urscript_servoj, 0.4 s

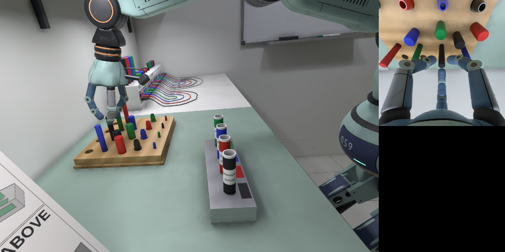R joints -1 54 37 0 64 -58, 725 18 99, 25 1 -97, 49 86 13, 26, tips 0 -21 146, 18 10 147, -18 10 146. Torso joints 202. Base. Camera 475 514 277, 6 -91 -41, -100 -3 -9
servoj([-0.0241, 0.9430, 0.6468, -0.0051, 1.1190, -1.0183])
rq_move(208)
set_thumb([0.000, -0.021, 0.146])
set_index([0.018, 0.010, 0.147])
set_middle([-0.018, 0.010, 0.146])
set_torso([0.202])
set_base([0.000, 0.000, 0.0000])

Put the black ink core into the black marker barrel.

servoj([-0.0254, 0.9349, 0.6743, -0.0099, 1.0922, -1.0158])
rq_move(234)
set_thumb([0.000, -0.013, 0.147])
set_index([0.012, 0.006, 0.147])
set_middle([-0.012, 0.007, 0.146])
set_base([0.000, 0.000, 0.0001])
